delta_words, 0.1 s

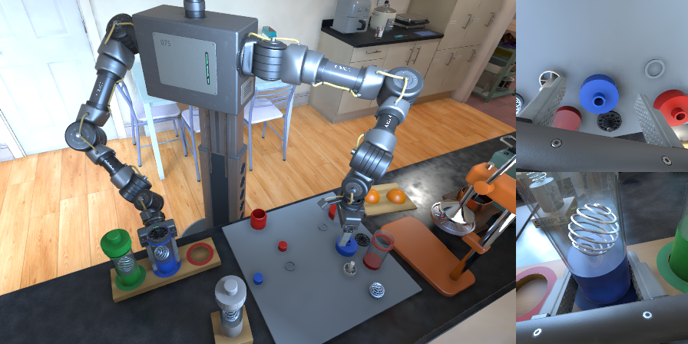R -235 794 502, 41 34 -84, -90 0 -44, 56. L 295 729 591, -1 100 1, 3 -1 100, 82. Base. Camera 835, 3 65 76, 100 -5 0

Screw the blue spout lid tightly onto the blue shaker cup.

R right 0 tipaway 0 close 10 L right 32 down 20 away 5 ccw 4
